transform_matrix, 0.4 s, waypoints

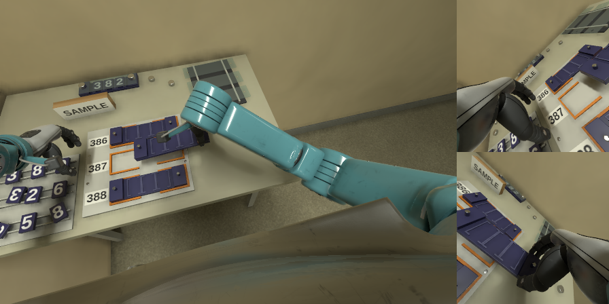R 458 -20 86, -5 2 -100, 100 0 -5, 52, tips 15 13 124, 21 79 125, 4 80 125. L 455 293 99, 0 0 -100, -100 0 0, 66, tips 15 -6 124, 21 -87 126, 4 -87 125. Base. Camera 134 -17 556, 46 -12 -88, -25 -97 0
right matrix: -0.002 0.999 -0.049 0.458 1.000 0.003 0.021 -0.020 0.021 -0.049 -0.999 0.086; gripper: 0.052; thumb: 0.015 0.013 0.124; index: 0.021 0.079 0.125; middle: 0.004 0.080 0.125
left matrix: 0.001 -1.000 0.002 0.455 -1.000 -0.001 0.003 0.293 -0.003 -0.002 -1.000 0.099; gripper: 0.066; thumb: 0.015 -0.006 0.124; index: 0.021 -0.087 0.126; middle: 0.004 -0.087 0.125
base: 0.000 0.000 0.000

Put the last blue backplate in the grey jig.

right matrix: 0.003 0.998 -0.066 0.464 1.000 -0.003 0.013 0.058 0.013 -0.067 -0.998 0.072; gripper: 0.037; thumb: 0.017 0.042 0.118; index: 0.021 0.060 0.122; middle: 0.004 0.069 0.123
left matrix: 0.001 -1.000 0.003 0.455 -1.000 -0.001 0.001 0.293 -0.001 -0.003 -1.000 0.098; index: 0.021 -0.088 0.126; middle: 0.004 -0.088 0.125
